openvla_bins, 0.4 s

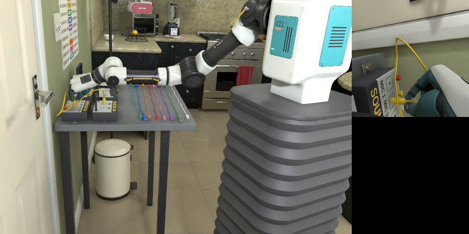R -422 -76 1329, -49 52 70, -80 5 -60, 0, tips 11 40 124, 16 55 126, 6 45 63, -10 43 56, -22 42 51. Base. Camera 1338, 6 -94 -34

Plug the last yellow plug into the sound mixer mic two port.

126 121 124 128 128 128 0 128 128 128 128 128 128 128 128 128 128 128 128 128 128 128 128 128 128
